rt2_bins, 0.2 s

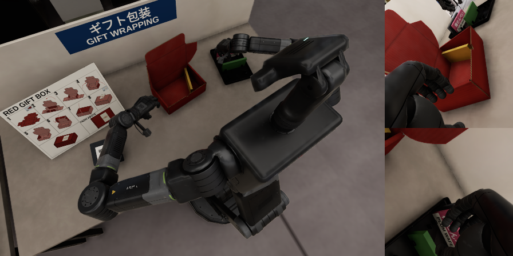R 480 -279 916, -3 -28 -96, 100 8 -5, 25, tips 15 27 124, 21 67 125, 4 67 125, -12 68 122, -27 69 109. L 428 192 905, 18 -24 -95, -33 90 -29, 45, tips 15 -17 124, 21 -77 125, 4 -77 125, -13 -78 122, -27 -79 109. Base. Camera -60 317 1818, 31 -23 -92, -57 -82 1

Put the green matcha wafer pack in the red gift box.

0 125 101 127 129 128 90 187 128 128 128 128 128 128 128 128 128 128 128 128 128 128 128 128 128 128 128 128 128 134 128 128 128 128 128 128 128 128 128 128 128 128 128 128 128 128 128 128
